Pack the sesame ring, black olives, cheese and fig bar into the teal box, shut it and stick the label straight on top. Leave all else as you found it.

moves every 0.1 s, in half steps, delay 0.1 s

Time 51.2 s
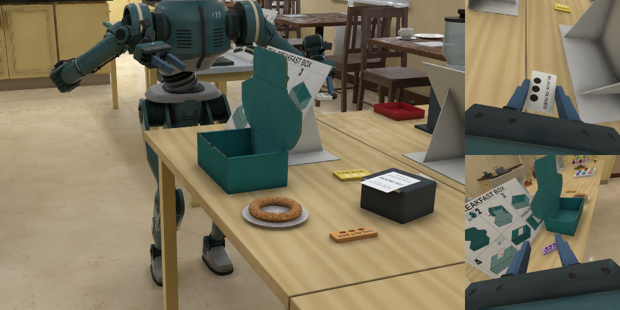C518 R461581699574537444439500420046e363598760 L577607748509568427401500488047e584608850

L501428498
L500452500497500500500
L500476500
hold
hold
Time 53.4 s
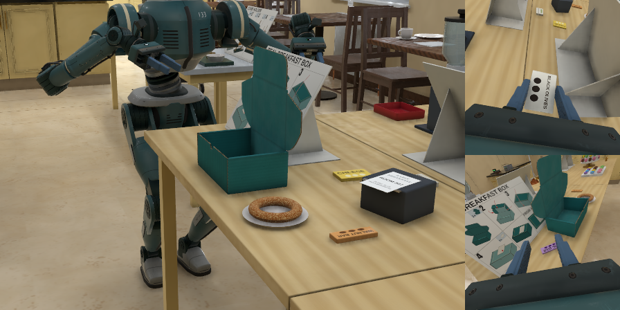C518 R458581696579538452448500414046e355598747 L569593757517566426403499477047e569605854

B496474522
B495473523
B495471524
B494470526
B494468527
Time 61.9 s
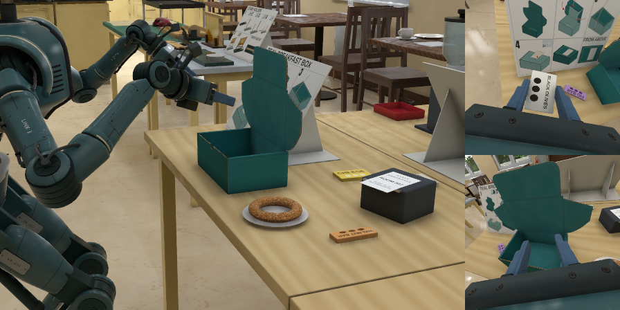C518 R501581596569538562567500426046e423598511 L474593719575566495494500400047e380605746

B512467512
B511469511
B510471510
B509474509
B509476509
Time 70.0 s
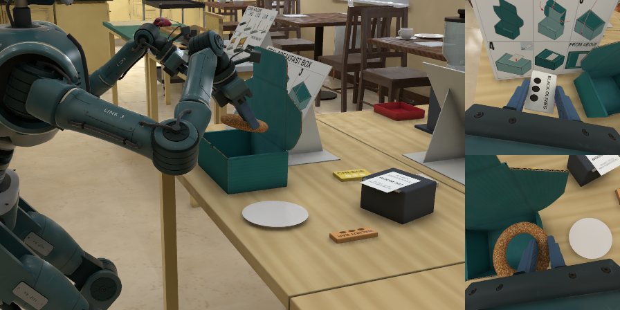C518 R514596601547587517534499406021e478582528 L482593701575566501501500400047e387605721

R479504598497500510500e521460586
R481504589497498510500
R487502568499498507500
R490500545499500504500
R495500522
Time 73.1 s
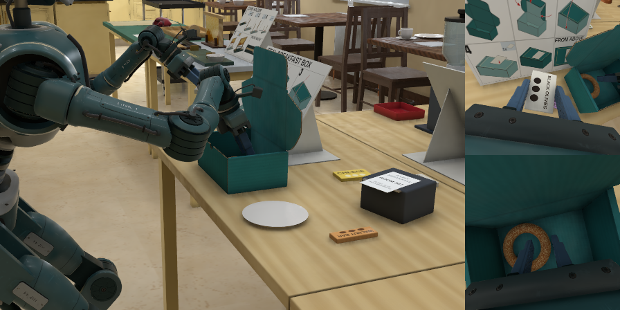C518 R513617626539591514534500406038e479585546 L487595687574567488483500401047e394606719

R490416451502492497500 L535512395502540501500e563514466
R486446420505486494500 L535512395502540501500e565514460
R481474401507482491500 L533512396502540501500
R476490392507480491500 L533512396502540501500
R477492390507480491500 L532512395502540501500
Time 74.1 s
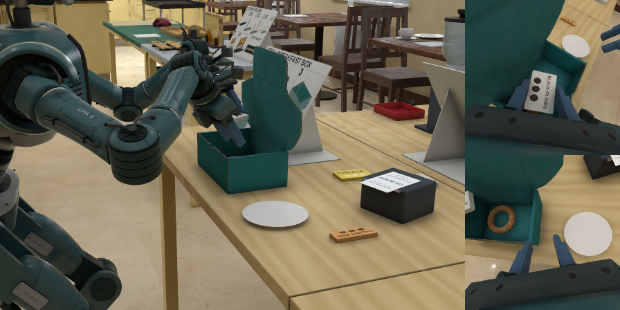C518 R503601577545581538561504421040e455579488 L505603633544570444421501438047e428607695

R476490392509480492500 L531512400502538501500
R476490392509480492500 L528512407502536501500
R476490392509480492500 L523510419500532500500
R476488392507482491500 L516508441500522500500
R477488390509482489500e373422486 L511504463500514500500
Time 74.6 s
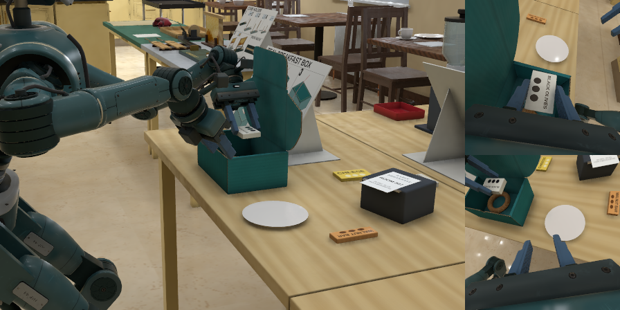C518 R496598546543573553575503434040e418556469 L512606610524572435406500465047e440600680

R478488389509482489500e388454496
R478486393509480489500e409488499 L501500496500502500500
R477488403507480491500
R480490415506482492500
R486496438505488494500
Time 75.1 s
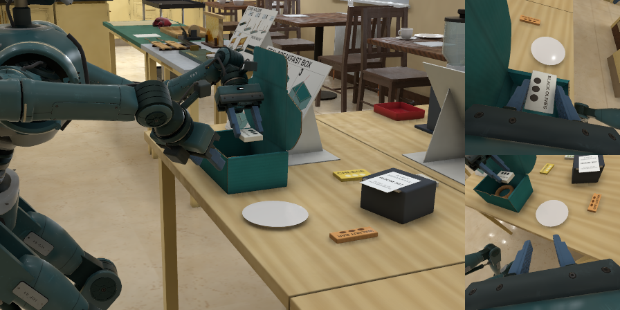C518 R491595522540566564584501446040e396551469 L513606609523572434406500467047e441599678

R491498463502492497500
R495498483
R498498496500498500500
R500500500
hold
hold
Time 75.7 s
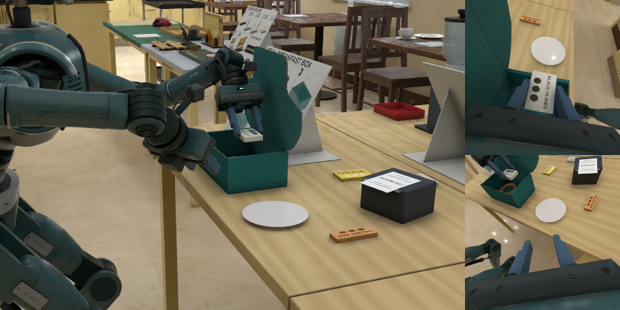C518 R489594517539564566586500449040e394552469 L513606609523572434406500467047e441599678

hold
L501500498
Le504480521
Le506462538
L500498500e505452545
L498498499e505450539
Le504450534
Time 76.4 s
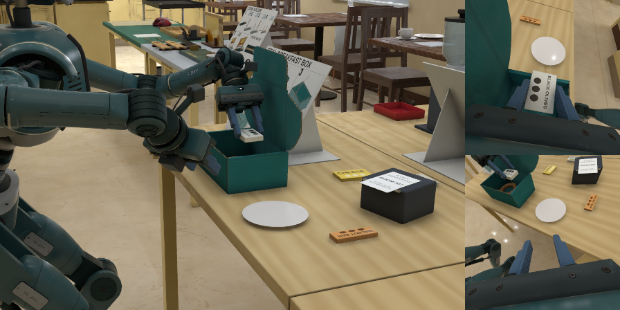C518 R489594517539564566586500449040e394552469 L513606608523572434406500466047e442590686

L498500499500502500500e503450528
Le503450525
hold
Le499486507
hold
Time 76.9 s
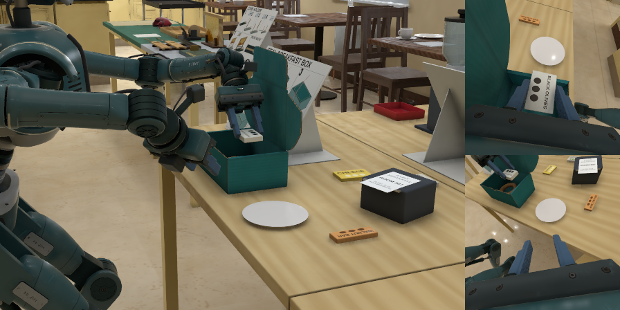C518 R489594517539564566586500449040e394552469 L513606609523572434406500467047e443581691

hold
hold
L499524504500498500500
L499550507
L500572510500496500500
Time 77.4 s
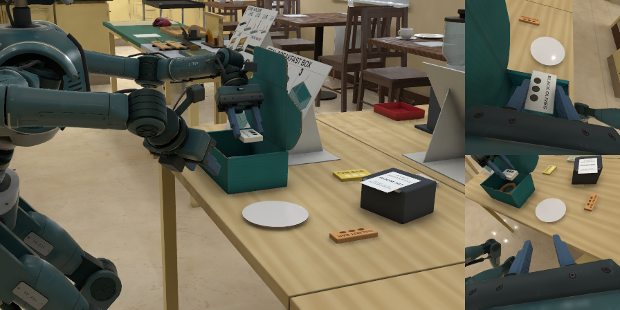C518 R489594517539564566586500449040e394552469 L513611609524572434406500466047e442583692

L501580508
L501578506500498500500
L500570503
L500554500
L500540500
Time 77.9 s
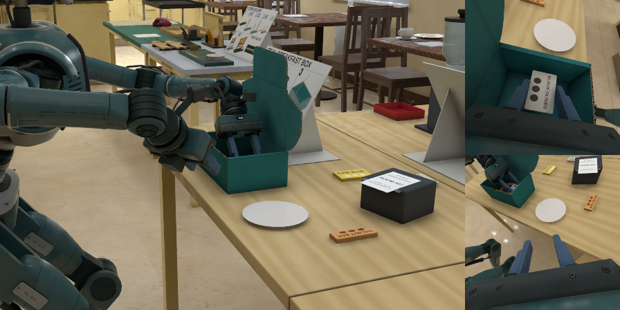C518 R489594517539564566586500449040e394552469 L512628611524572435406500465047e439592691

L500530500
L500526500500500500511
L500516500
L500506500
hold
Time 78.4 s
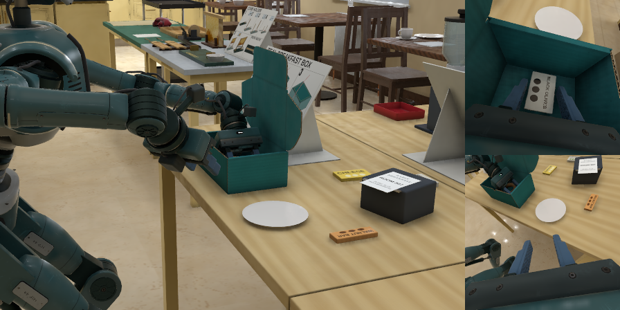C518 R489594517539564566586500449040e394552469 L512635611524572435406500465058e438595690

hold
hold
L500468500
L500436500
L500406500
L498396503
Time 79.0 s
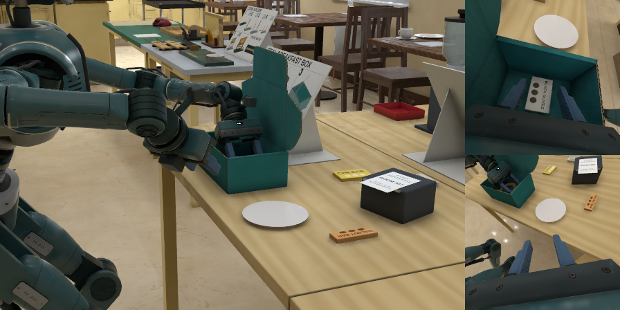C518 R489594517539564566586500449040e394552469 L513623611525572435406500465058e440589692

L491400521500492500500
L482418542500484500500
L471450569498474499500
L466476588498466499500
L460492599498462499500
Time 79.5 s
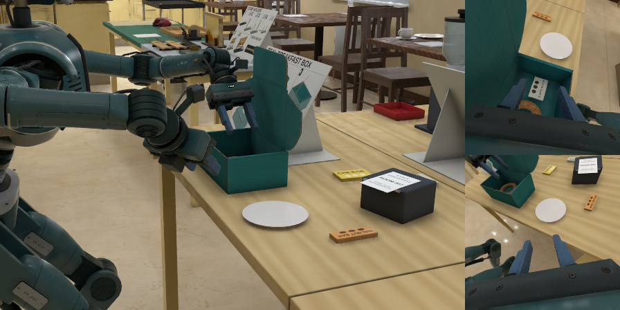C518 R489594517539564566586500449040e394552469 L507605624537571440414501448058e433581706

L458492602498460499500
L458492602497460500500
L459492603497460500500
L458494605500460500500e411480557
L458494605500460500500e410478549
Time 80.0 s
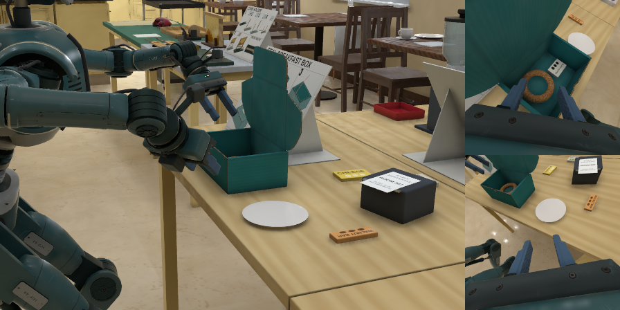C518 R489594517539564566586500449040e394552469 L496603651557570456439501421058e410578724

L458492602498460499500e405480542
L458494602498460499500e407480534
L460494599500462500500e413478526
L463496588500466500500
L471496566500476500500
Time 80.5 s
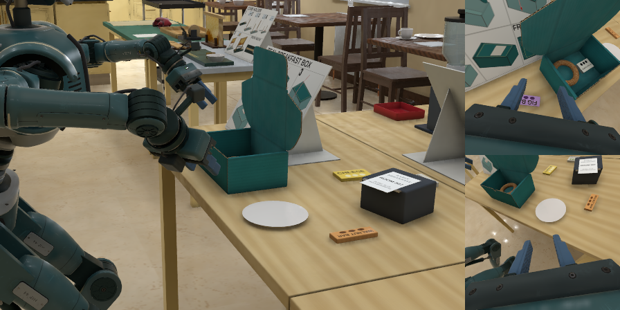C518 R489594517539564566586500449040e394552469 L485601677569568478469500405058e387573732

L481498544500484500500
L493500522
L499500507500498500500
hold
hold
B500500501
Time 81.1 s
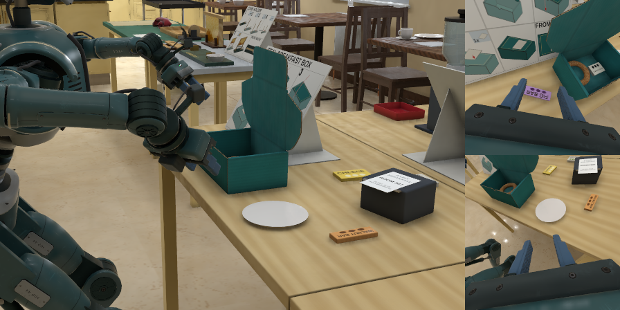C518 R489594517539564566586500449040e394552469 L482601682571568483476500403058e381571733

B502497508
B506493521
B510487536
B514483550
B518479561
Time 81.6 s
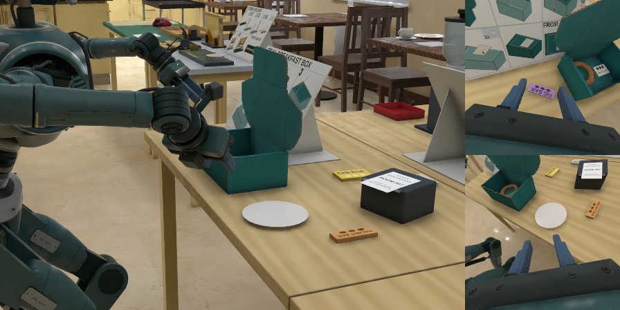C518 R501594524533564569590500457040e411552468 L479601688572568489486500401058e373571729

B521476569
B522474574
B522474575
B521475574
B519477568
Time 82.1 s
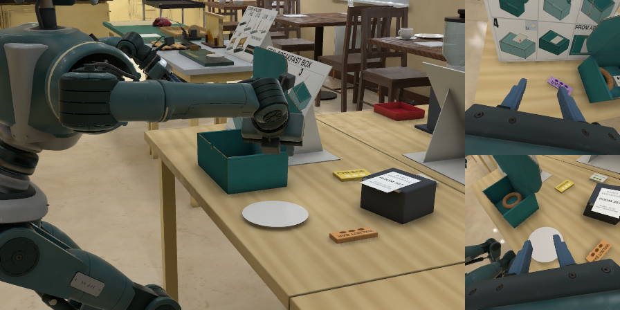C518 R533594553511564576599500485040e458552472 L465601704572568511514500401058e354571715

B517480559
L498500499 B514484547
B510489533
B505494518
hold
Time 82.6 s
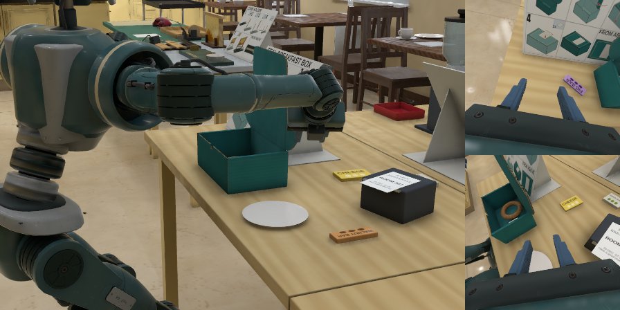C518 R545594569501564576600500498040e485552480 L457601709570568520527500404058e344571704

hold
hold
hold
hold
R520506516498498499540
R544512532497494500540
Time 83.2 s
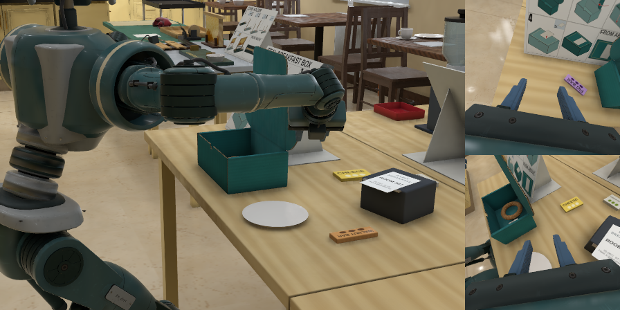C518 R545594569502564576600500498040e487552481 L457601709570568520527500404058e344571704

R564520548494492501540
R578524556493490499540
R583524563494490498540
R586526565494490498540
R583528566494490498532
